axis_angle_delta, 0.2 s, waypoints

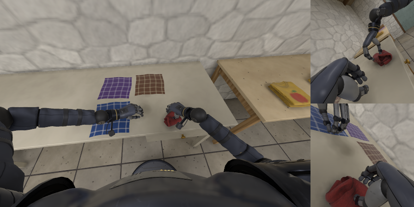R 450 -141 846, 16 11 -98, 81 55 20, 34, tips 15 20 124, 21 70 125, 4 70 125, -13 70 122, -28 72 109. L 440 62 874, 18 -50 -85, -29 80 -53, 8, tips 15 -35 124, 21 -58 125, 4 -59 126, -12 -59 122, -28 -61 109. Base. Head -5 55. Camera 122 -6 1453, 57 -5 -82, -9 -100 0

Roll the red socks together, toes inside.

right position: 0.2 0.2 0.2; rotation: 0.58 -0.81 0.00 4.6; gripper: 4.2; thumb: 0.0 -0.4 0.0; index: 0.0 0.3 0.0; middle: 0.0 0.4 0.0; ring: 0.0 0.4 0.0; little: 0.0 0.4 0.0
left position: 0.0 0.0 0.0; gripper: 0.9; thumb: 0.0 0.0 0.0; index: 0.0 0.0 0.0; middle: 0.0 0.0 0.0; ring: 0.0 0.0 0.0; little: -0.1 -0.1 0.0
base: 0.0 0.0 0.0
